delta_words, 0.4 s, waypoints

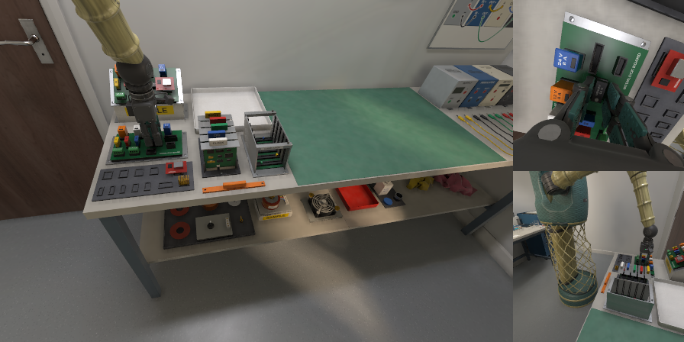R -296 530 646, 0 100 -1, 22 -1 -98, 25. Base. Camera 580, 6 71 70, 100 -9 0

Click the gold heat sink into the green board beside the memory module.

R up 4 near 1 tipaway 0 B500500500
